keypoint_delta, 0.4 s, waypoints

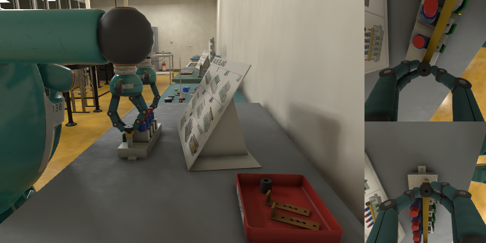R -156 224 778, 0 100 1, -100 0 3, 19, tips 0 -18 145, 12 18 146, -12 18 146. L -139 226 1010, 0 100 -1, -98 0 -22, 19, tips 0 18 145, 12 -18 146, -12 -18 146. Base. Camera 317, 0 27 96, 100 2 0

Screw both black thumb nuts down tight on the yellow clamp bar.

R499500498475501483524500520t500513495i500490497m500489497 L501500501519500525480500477t500485494i500512496m500513496 B500500500
